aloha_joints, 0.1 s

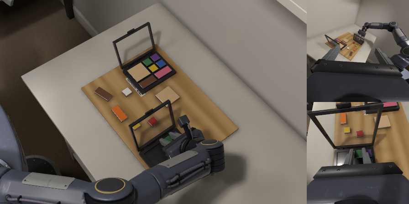R joints 35 65 33 60 -9 73 71, 569 -231 50, -10 69 -72, 99 14 0, 25. L joints 31 0 -12 119 57 82 65, 364 252 321, 47 -84 -26, -80 -53 27, 110. Torso joints 518. Base. Camera 259 -639 1110, 27 44 -86, 87 -49 3
[0.548, -0.001, -0.210, 2.085, 1.003, 1.435, 1.135, 1.00, 0.615, 1.128, 0.583, 1.044, -0.161, 1.280, 1.232, 0.23, 0.518, 0.000, 0.000, 0.000]

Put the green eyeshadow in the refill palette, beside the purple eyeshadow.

[0.548, -0.001, -0.210, 2.085, 1.003, 1.435, 1.135, 1.00, 0.615, 1.138, 0.579, 1.050, -0.161, 1.266, 1.228, 0.19, 0.518, 0.000, 0.000, 0.000]
